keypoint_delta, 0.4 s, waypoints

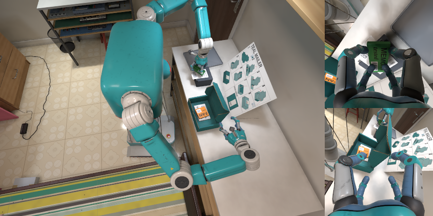R 332 796 308, -8 47 88, 97 22 -3, 74, tips 0 -44 123, 44 0 123, 0 44 123, -44 0 123. L 243 900 770, 0 100 0, -18 0 98, 44, tips 0 36 123, 38 0 123, 0 -21 119, -20 0 119. Base. Camera 1014, -1 89 46, 100 1 0

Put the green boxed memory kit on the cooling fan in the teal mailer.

R500500500495499500504501500t500500500i500500500m500501500r501500500 L433503351521500483475500514t500488497i480500495m500500500r500500500 B500500500
